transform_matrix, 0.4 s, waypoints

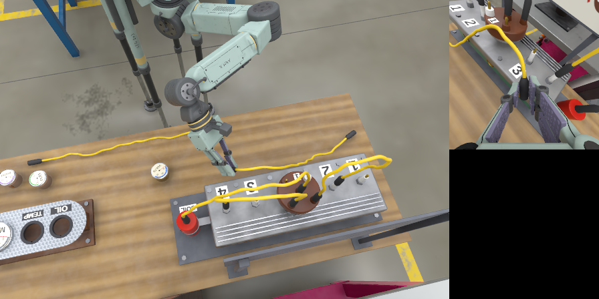R 803 -165 204, 71 8 -70, 35 -90 25, 17. Base. Camera 1036 -333 1022, -32 21 -92, 57 82 -1
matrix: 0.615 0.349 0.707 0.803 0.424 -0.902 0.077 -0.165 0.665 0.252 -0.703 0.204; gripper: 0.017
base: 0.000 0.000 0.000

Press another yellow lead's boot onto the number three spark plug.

matrix: 0.373 0.025 0.928 0.865 0.137 -0.990 -0.028 -0.152 0.918 0.137 -0.373 0.240; gripper: 0.000
